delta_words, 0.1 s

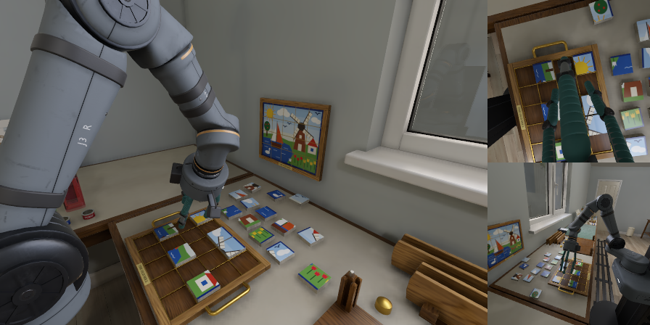R -146 358 535, -33 85 41, 41 -26 87, 70. Base. Camera 431, 0 37 93, 100 1 0

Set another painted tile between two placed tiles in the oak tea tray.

R right 59 down 2 away 9 tipnear 4 tipright 3 B500500500
